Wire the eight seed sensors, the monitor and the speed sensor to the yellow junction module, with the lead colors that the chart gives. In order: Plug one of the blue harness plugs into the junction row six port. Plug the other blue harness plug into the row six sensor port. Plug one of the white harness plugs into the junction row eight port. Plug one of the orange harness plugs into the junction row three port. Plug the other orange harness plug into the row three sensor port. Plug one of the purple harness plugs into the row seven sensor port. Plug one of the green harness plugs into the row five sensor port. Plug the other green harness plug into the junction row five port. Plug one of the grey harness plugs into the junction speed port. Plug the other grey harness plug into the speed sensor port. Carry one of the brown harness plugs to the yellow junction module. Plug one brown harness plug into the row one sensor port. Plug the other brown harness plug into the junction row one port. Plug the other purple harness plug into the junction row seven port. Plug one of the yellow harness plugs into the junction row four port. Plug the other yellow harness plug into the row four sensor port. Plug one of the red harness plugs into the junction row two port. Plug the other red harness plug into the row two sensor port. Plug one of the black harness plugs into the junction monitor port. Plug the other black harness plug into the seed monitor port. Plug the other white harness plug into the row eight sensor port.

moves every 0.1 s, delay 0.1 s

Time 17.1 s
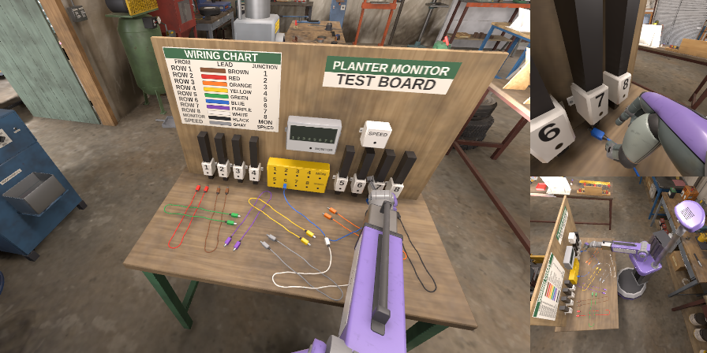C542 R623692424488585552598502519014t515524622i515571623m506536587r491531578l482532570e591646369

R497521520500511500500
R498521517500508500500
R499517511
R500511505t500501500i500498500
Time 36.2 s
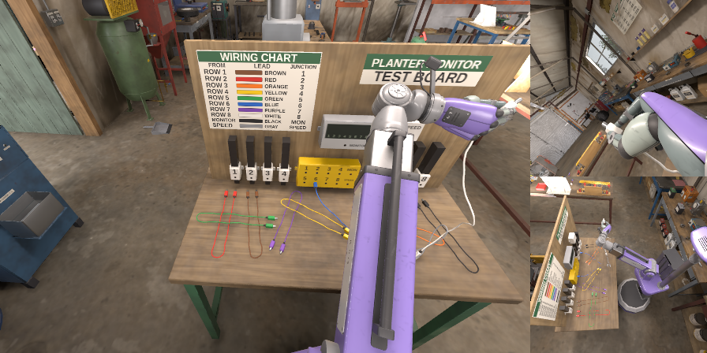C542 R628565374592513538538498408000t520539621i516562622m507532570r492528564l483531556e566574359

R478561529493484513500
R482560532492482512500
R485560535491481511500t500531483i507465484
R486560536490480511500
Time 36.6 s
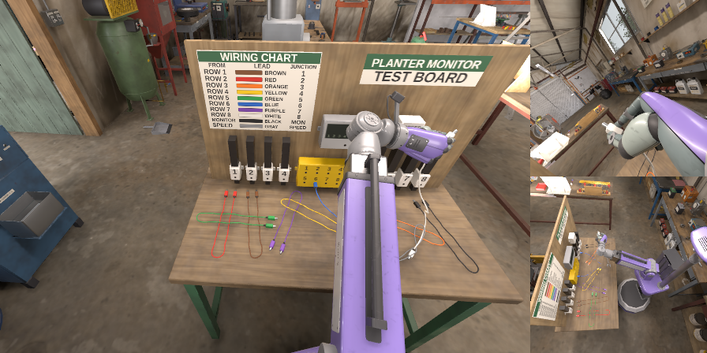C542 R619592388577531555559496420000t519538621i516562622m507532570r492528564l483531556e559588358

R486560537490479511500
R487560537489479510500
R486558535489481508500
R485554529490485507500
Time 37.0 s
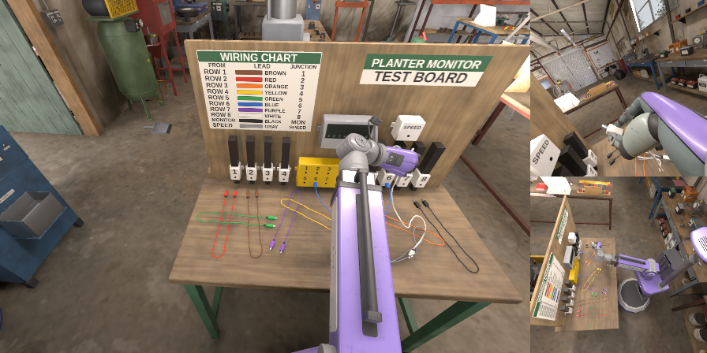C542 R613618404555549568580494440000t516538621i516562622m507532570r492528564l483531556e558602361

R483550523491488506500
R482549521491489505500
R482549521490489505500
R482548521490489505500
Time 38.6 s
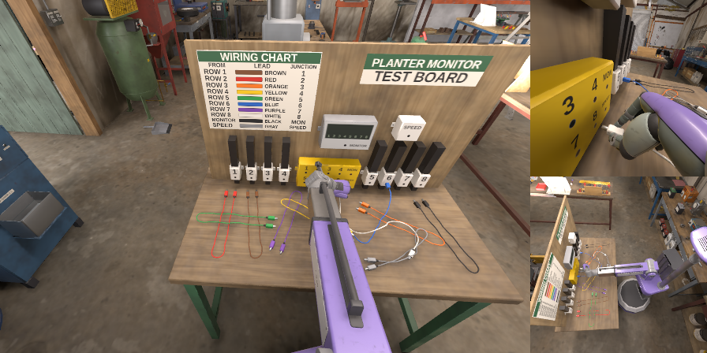C542 R586691442513585552599490491000t515538621i516562622m507532570r492528564l483531556e550648390

Rt502522490i504475491m500500499l501500500
Rt501513495i503484495r499500498l500500499
R500499499t501513495l501500500
Rl500500501
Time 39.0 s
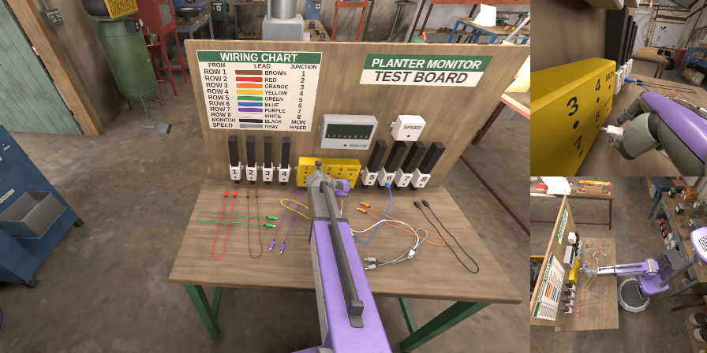C542 R586691443513585552599490492000t514537622i518561622m507532570r492528563l483531555e550648391

Rt503515494i500485495r500501499
R501499501
R501500503501500500500
R501500505
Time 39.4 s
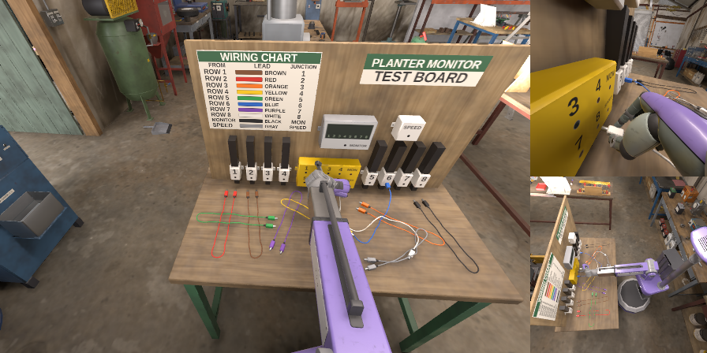C542 R586691443513584552599490492000t514537622i516561622m507532569r492529563l483531556e550648391

R501499505
R501499505
R501499505
R501499504t504515494i502486496
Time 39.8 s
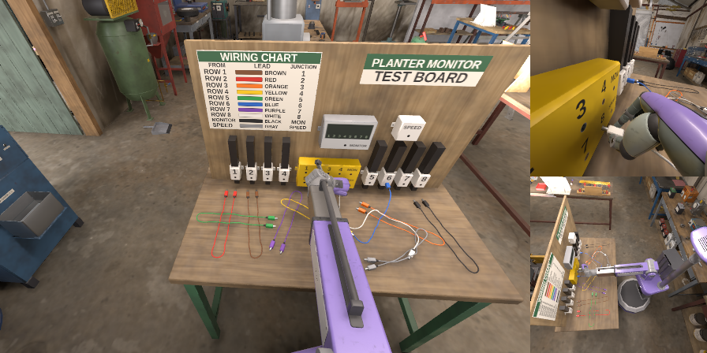C542 R586691446513584552599490492000t513537622i516561622m507532569r492529563l483531556e551648394

R500499503t506518492i503481494
Rt508522491i504478493
Rt508524488i505474490
Rt509528486i506469487
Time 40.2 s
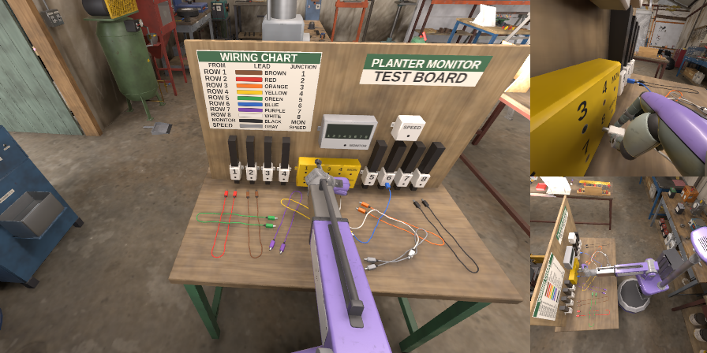C542 R587691446513584552599490492000t513539621i517562622m507532569r492529563l483531556e551648395

R500499501t509530483i506464484
R499499497t509531483
R499500494i507466484
R500500492t508531483i507468486
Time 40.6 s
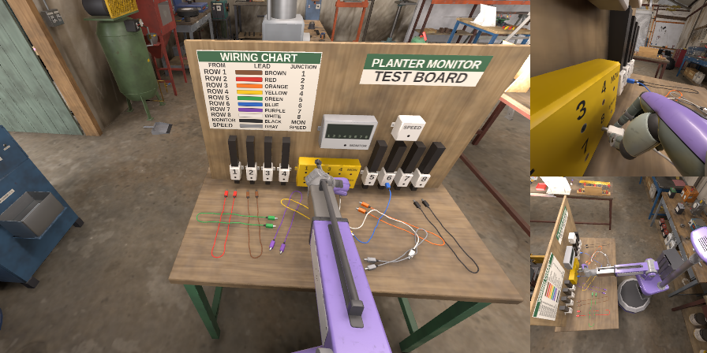C542 R586691445513584552599490492000t515537622i516561622m507532569r492529563l483531556e551648394

R500499493t505524489i504477492l501500500
Rt502516493i502486496r500500499
R500499498t500515494i502487496
Rl501500501
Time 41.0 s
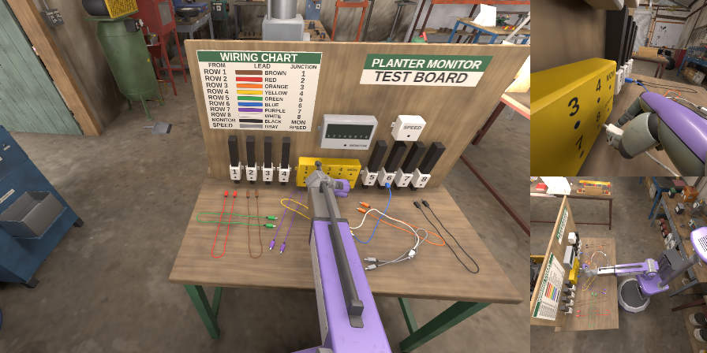C542 R586691443513584553599490492000t518537622i516561622m507532569r492529563l483531556e550648391

Rt500514495i502485496
hold
R500499499499500500500
R499499500497499501500
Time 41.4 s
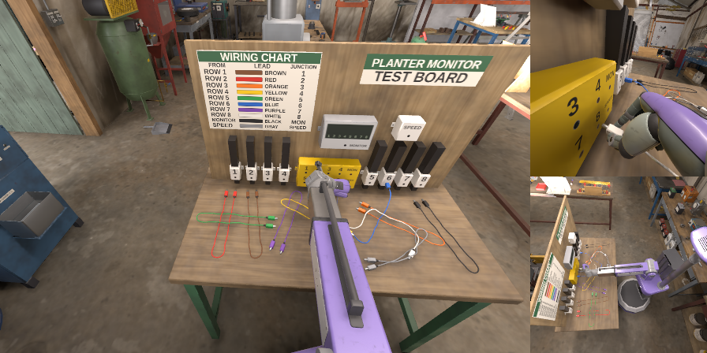C542 R586691443513584552599490492000t518537623i516561622m507532569r493529563l483531556e550648391

R498499501496498501500
R499499503
R500499504t500515493
R500499504
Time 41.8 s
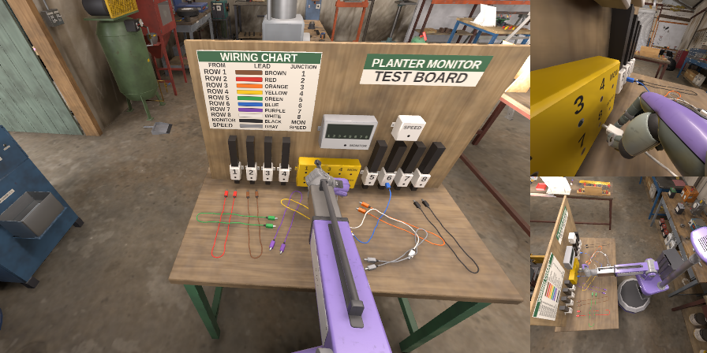C542 R585691444511586549599490494000t518536623i516561622m507532569r493529563l483531556e550647393

R500499504
R501499505
R501499505
Rt502517493i503483495r499500500
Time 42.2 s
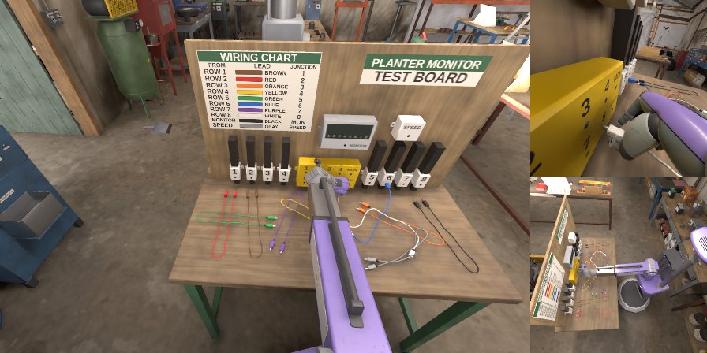C542 R586691446511586549599490494000t515537622i516561622m507532569r493529563l483531556e551647395

Rt504521491i504479493
Rt505524489i504475491
Rt506527487i505471489
Rt508531484i503467485
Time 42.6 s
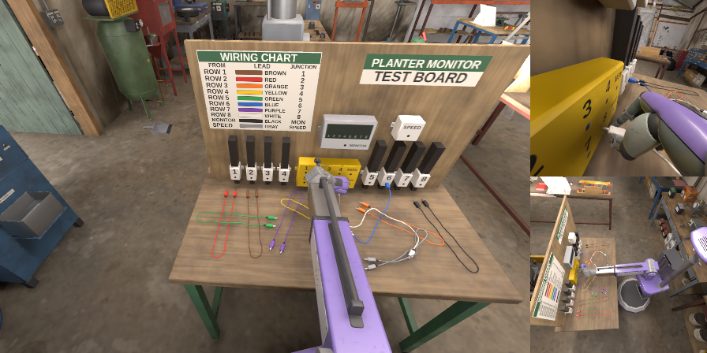C542 R586691446511586549599490494000t513538621i519561622m507532569r492529564l483531556e551647395

R500500498t510532483i504466484
R500500493t511533482i506468485
R500500491t510531483i505470487r500500499
R500499491t508524489i503479492
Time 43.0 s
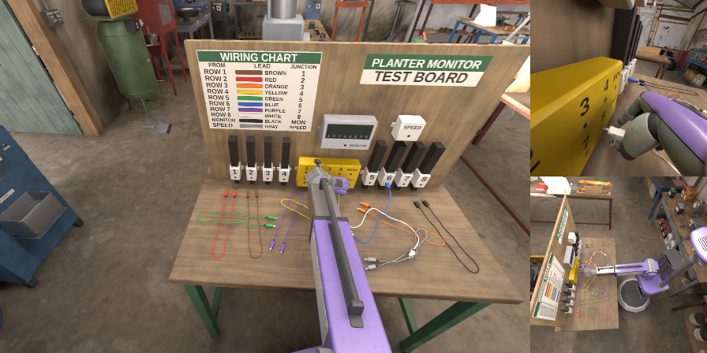C542 R586691445511586549599490494000t514537622i517560622m507532569r492529564l483531556e551647394

Rt506516494i501488497r500500498
hold
R500499499r500500499
Rt502515494i502486496
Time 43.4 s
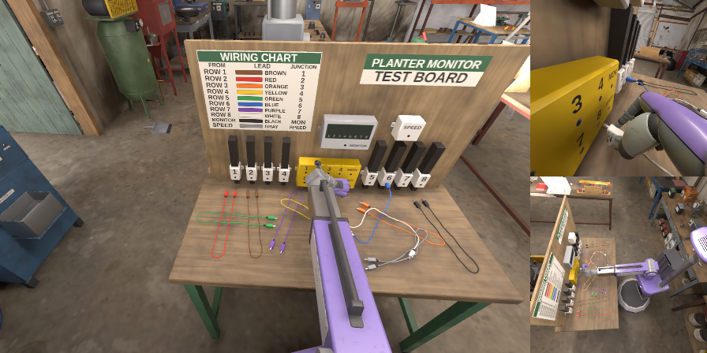C542 R585691443511586549599490494000t518536622i516561622m507532569r492529563l483531556e550647392

hold
hold
hold
R501500501499497500500
